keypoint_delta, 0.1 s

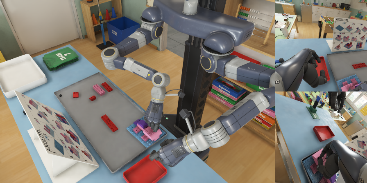R 59 806 631, 0 100 0, -33 0 -94, 0, tips 18 35 107, 19 55 108, 6 45 63, -10 42 56, -22 41 51. L 46 699 449, -40 73 56, 74 -10 66, 15, tips 17 -26 107, 17 -67 108, 6 -44 74, -10 -40 66, -22 -39 59. Base. Camera 1649, -3 67 74, 100 4 0

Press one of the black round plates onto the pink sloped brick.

R500502500t500507496i501494496m500500500r500500500l501500500 L500500500503500503497501497t500501500i500500500m500500499r500500500l500500500 B500500500
